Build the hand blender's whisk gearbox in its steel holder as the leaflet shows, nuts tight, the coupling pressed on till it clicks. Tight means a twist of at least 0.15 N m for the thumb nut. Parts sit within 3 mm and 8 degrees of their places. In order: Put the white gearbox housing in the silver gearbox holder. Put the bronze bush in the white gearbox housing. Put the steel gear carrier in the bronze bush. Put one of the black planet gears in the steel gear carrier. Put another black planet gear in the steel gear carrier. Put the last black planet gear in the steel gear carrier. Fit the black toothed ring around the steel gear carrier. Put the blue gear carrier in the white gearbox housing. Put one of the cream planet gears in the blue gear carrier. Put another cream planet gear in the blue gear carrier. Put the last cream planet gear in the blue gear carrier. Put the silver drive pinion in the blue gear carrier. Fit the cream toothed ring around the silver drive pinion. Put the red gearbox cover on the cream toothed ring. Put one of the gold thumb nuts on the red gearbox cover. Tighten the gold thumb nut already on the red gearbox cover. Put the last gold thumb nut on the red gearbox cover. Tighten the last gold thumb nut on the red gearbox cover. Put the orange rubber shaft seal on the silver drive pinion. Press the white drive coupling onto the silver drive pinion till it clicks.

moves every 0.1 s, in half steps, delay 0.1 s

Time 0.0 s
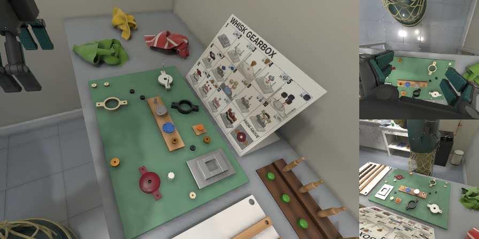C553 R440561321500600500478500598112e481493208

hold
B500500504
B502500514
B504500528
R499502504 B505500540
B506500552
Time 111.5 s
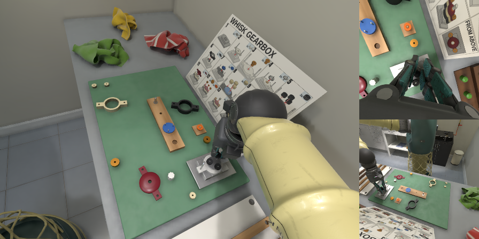C553 R545609310505597524598500480015e529519182

hold
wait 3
R499500497
hold
hold
hold
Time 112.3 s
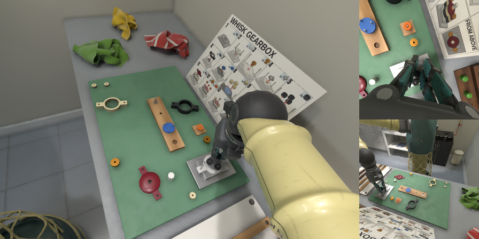C553 R546609310505597524598500480015e529519181

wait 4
R498502499
R498504499
R498504499
R500504500
hold
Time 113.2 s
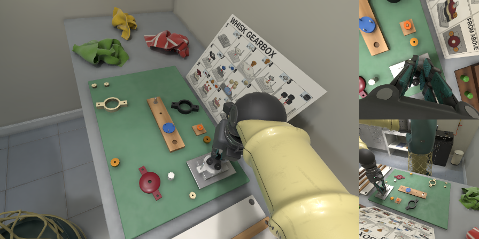C553 R545610310505597524598500480015e529520181

hold
hold
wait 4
R496500502
hold
R499498502
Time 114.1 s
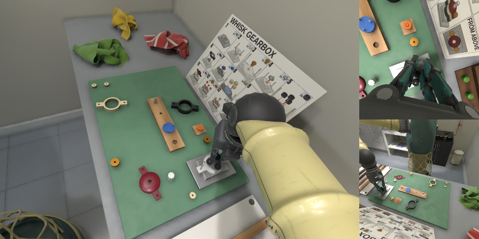C553 R545611310505597524598500480015e529520181

hold
hold
R499506502
R501510503
R502508501
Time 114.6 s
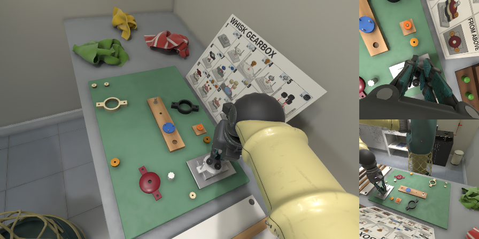C553 R545611310505597524598500480015e529520182

hold
hold
hold
hold
hold
R498498499
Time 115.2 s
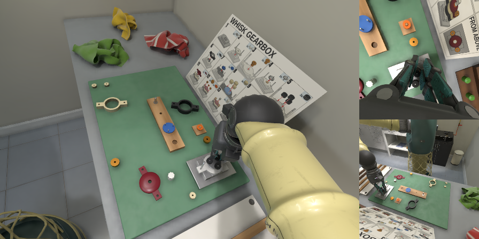C553 R546612310505597524598500480015e529520182

hold
hold
hold
hold
R498498503500500500510
R498498503500500500506
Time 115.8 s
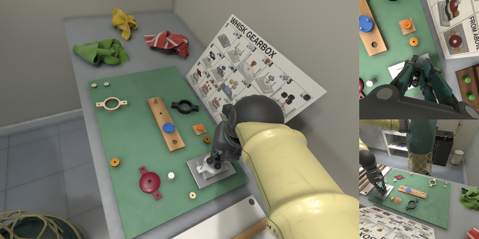C553 R546612310505597524598500480015e529520182

hold
hold
hold
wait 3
R499490502
R499480502
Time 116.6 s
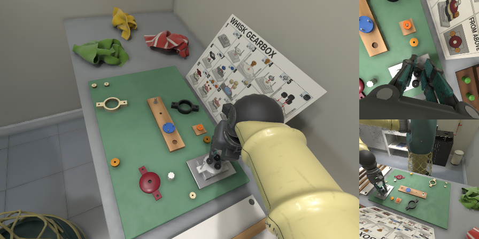C553 R546612310505597524598500480021e529520182

R497470501
R497468501
R499472502
R499482502
R499490502
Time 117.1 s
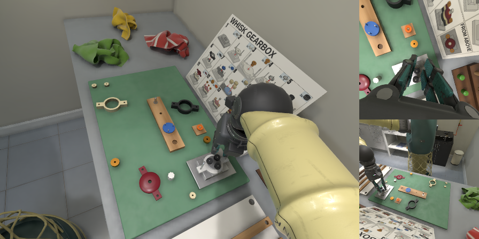C553 R545605310505597524598500480021e528518181

hold
hold
hold
hold
R498488499497510501500
R495480497494520501540e498492503
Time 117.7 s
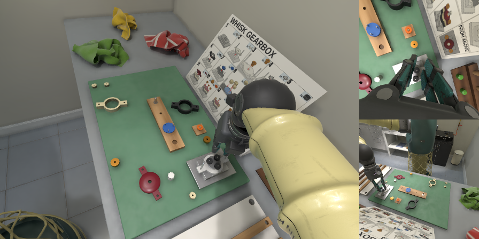C553 R545604310505597523598500479021e528517181

R492482495492534502540e497486512
R492490490490548505540e495476523
R492494490488554507537
R491496492487556508500
R489496491488556511500
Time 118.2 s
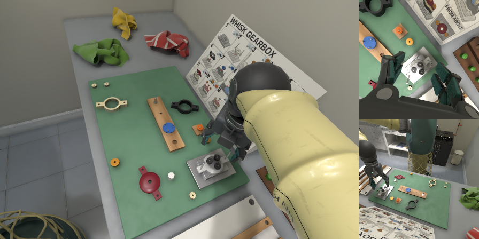C553 R544600308508599512581500442075e527512185

R489496491489556510500
R492496490492550509500
R492496495493540510500
R492498497495530508500
R496498499497518505500
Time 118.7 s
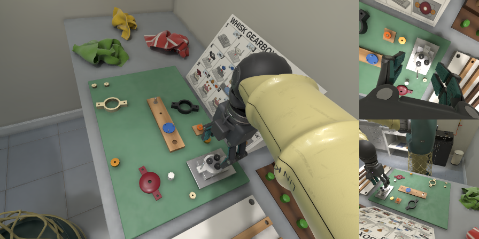C553 R541599306501600501547500412074e526508190

R498498499499508502500
hold
R498500499
hold
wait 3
R496504514500504500500
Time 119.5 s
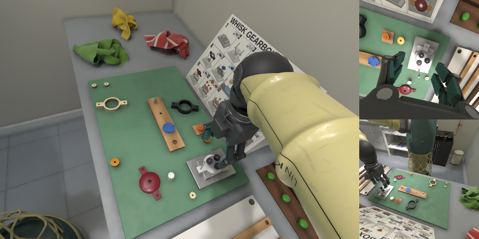C553 R541599305500600500541500409074e525507191

R488508533500510500500
R482514553500514500500
R480516568500516500500
R476522580500518500500
R472526587500520500500
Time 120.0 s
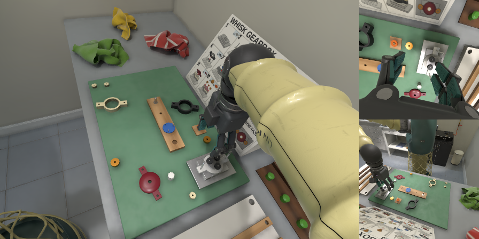C553 R538602316500600500532500405074e525506202

R470528590501522498500
R470526590501522498500
R470526590501522498500
R471526591503522499500
R473526585503522499500
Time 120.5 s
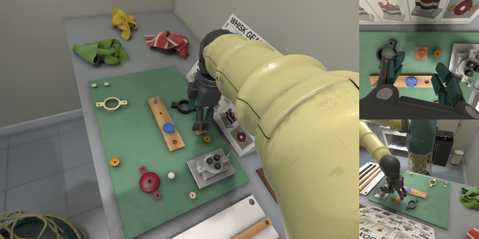C553 R530610340500600499512499401074e522508229

R477524576501518498500
R481520562501516498500
R484516547502512501500
R490516529502508501500
R495514516
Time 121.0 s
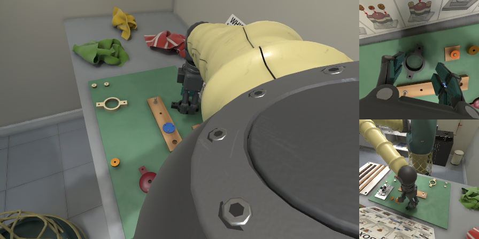C553 R524616359500600499495499400074e516512248

R498508506
hold
hold
hold
R501500498
hold
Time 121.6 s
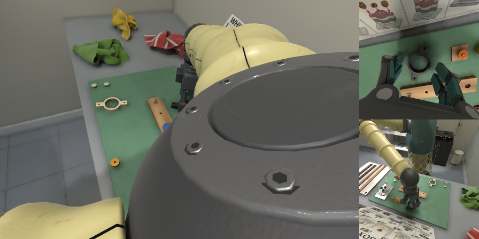C553 R523618361500600500494500400074e516514250

hold
hold
R500514500
R500526500
R500528500
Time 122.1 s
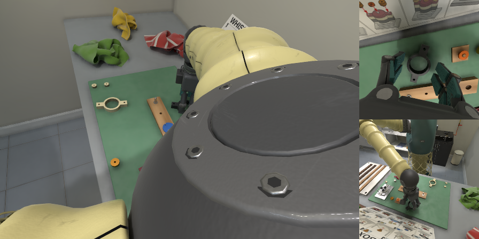C553 R524621361500600500494500400074e516514250

R500522500
R500512500
hold
hold
R497500501500500500487
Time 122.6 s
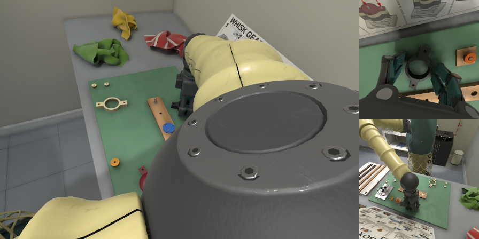C553 R524625361500600500494500400074e516517251

hold
hold
hold
R499498502500500500488
R500498500
